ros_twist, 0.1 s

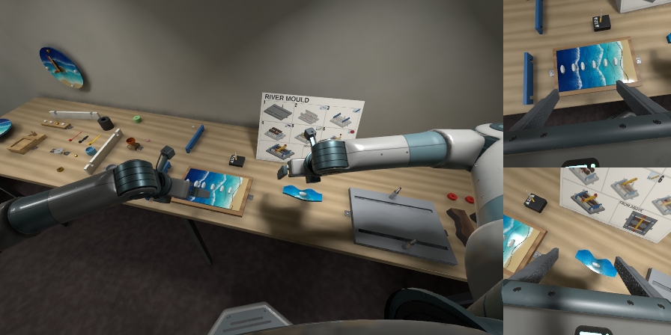R 544 -249 146, 50 -4 -87, -9 -100 0, 125. L 543 139 136, 45 -19 -87, -38 -93 1, 128. Base. Camera 132 -12 699, 65 -11 -76, -16 -99 0

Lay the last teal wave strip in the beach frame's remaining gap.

right_twist: {linear: {x: 0.000, y: 0.000, z: 0.000}, angular: {x: 0.00, y: 0.00, z: 0.00}}
right_gripper: {position: 0.125}
left_twist: {linear: {x: 0.000, y: 0.000, z: 0.000}, angular: {x: 0.00, y: 0.00, z: 0.00}}
left_gripper: {position: 0.128}
cmd_vel: {linear: {x: 0.000, y: 0.000}, angular: {z: 0.00}}
